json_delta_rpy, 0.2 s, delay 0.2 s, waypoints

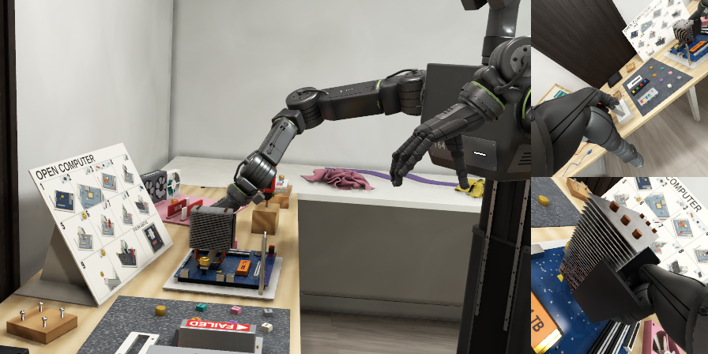R 552 -333 63, 1 0 -100, 95 -33 1, 14, tips 12 22 105, 13 59 105, 6 37 58, -9 34 52, -19 34 47. L 494 294 351, 0 0 -100, -87 50 0, 81, tips 13 10 103, 18 -89 104, 3 -90 105, -11 -90 102, -24 -88 86. Base. Camera 1113 924 513, -47 -86 -20, -88 47 6

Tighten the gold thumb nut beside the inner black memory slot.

{"right": {"position": {"x": -0.1, "y": -0.5, "z": 0.0}, "grip": 0.11, "thumb": {"thumb_x": -13.3, "thumb_y": 4.6, "thumb_z": 0.0}, "index": {"index_x": 12.4, "index_y": -4.6, "index_z": 0.0}, "middle": {"middle_x": 0.0, "middle_y": 0.0, "middle_z": -1.3}, "ring": {"ring_x": -0.1, "ring_y": 0.0, "ring_z": -0.5}, "little": {"little_x": 0.3, "little_y": 0.0, "little_z": -0.4}}, "left": {"position": {"x": -0.1, "y": -0.6, "z": 0.2}, "rotation": {"roll": 0.0, "pitch": -0.3, "yaw": 0.3}}, "base": {"forward": -0.2, "left": -0.4, "turn_left": 0.0}}
